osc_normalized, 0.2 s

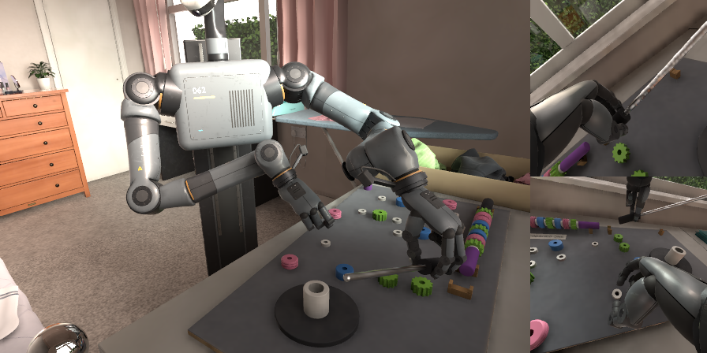R 372 190 64, -15 40 -91, 98 16 -10, 17, tips 17 23 107, 26 69 109, 6 44 75, -13 40 67. L 669 278 114, 5 -9 -99, -88 -48 -1, 20, tips 16 -29 123, 25 -65 125, 6 -66 124, -14 -43 56. Base. Camera 1114 -111 489, -92 20 -34, 23 97 -5

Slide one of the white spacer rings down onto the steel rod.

[0.000, 0.000, 0.000, 0.000, 0.000, 0.000, 0.65, 0.000, 0.000, 0.000, 0.000, 0.000, 0.000, 0.000, 0.000, 0.000, 0.000, 0.000, 0.000, -0.018, -0.101, 0.034, -0.209, -0.039, -0.112, 0.88, 0.000, 0.000, 0.000, 0.000, 0.000, 0.000, 0.000, 0.000, 0.000, 0.000, 0.000, 0.000, 0.000, 0.000, 0.000]
